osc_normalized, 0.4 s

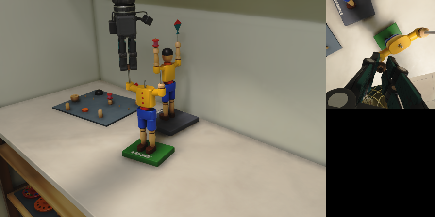R 654 -463 308, -1 0 -100, -75 -67 1, 16. Base. Camera -172 -1106 598, 78 49 -39, 52 -85 -3

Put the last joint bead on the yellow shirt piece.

[-0.001, 0.002, -0.110, 0.000, 0.000, 0.000, 0.82, 0.000, 0.000, 0.000]
